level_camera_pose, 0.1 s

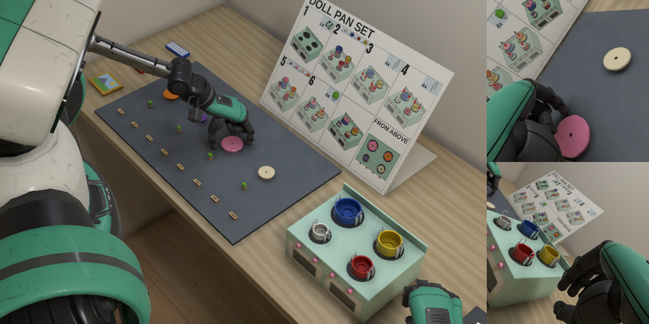R 273 892 536, 4 87 50, 7 -50 86, 12, tips 15 33 124, 21 60 125, 4 61 125, -12 61 122, -28 63 109. L -24 1006 1050, 1 100 -1, -98 1 -18, 43, tips 15 -7 125, 15 -86 126, 6 -44 74, -10 -40 66, -21 -39 59. Base. Camera 1029, 0 71 70, 100 0 0
R568723384504587550507450586012t500500500i500500500m500500500r500500500l500500500 L494751513501600499402501482043t500500500i500500500m500500500r500500500l500500500 B500500500

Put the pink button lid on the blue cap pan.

Rl500501500 L494751513501600499402501482037t500496500i500504500l501500499
